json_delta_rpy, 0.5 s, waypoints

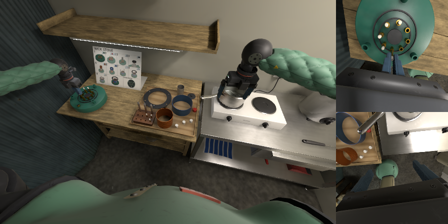R 586 -258 1125, 0 0 -100, 0 -100 0, 110. L 722 691 929, 0 0 -100, -14 -99 0, 7. Base. Camera 136 9 1557, 60 5 -80, 9 -100 0

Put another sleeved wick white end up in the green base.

{"right": {"position": {"x": 0.2, "y": 0.1, "z": -0.1}}, "left": {"position": {"x": -0.4, "y": 0.0, "z": -24.3}, "rotation": {"roll": 0.0, "pitch": -0.1, "yaw": 0.0}, "grip": 0.00}}
